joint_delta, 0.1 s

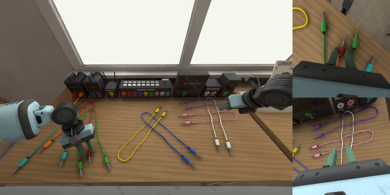R joints 121 79 -98 121 72 -68 46, 489 -384 126, 42 1 -91, 1 -100 -1, 27. L joints 111 63 -108 121 102 -76 -102, 324 260 15, -38 -18 -91, -42 91 -1, 23. Torso joints 416. Base. Head 0 46. Camera 190 0 504, 70 0 -72, 0 -100 0

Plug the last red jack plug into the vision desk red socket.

R500500500499500500499500 L499499500499500501500477 B500500500
